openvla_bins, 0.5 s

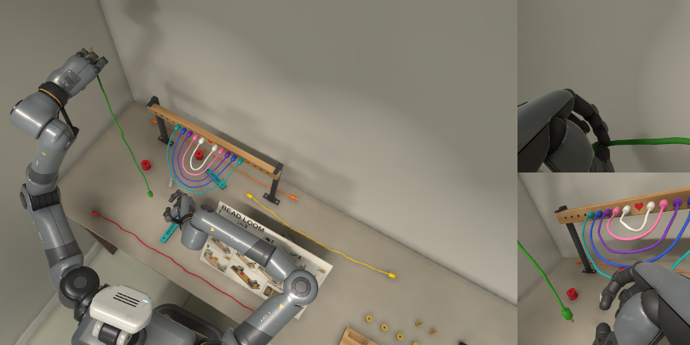R -308 113 1330, -77 7 64, 38 -76 53, 7, tips 17 30 107, 25 62 109, 6 44 75, -13 40 67. L -419 -282 991, -2 -59 81, -77 52 36, 0, tips 17 -36 108, 24 -50 109, 6 -45 63, -14 -43 57. Base. Camera 1465, 7 -45 -89

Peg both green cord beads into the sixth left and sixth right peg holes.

112 148 146 111 108 152 18 128 128 128 128 128 128 128 128 128 128 128 128 177 194 88 141 139 159 0 128 126 126 128 130 126 128 128 128 128 128 128 128 128 128
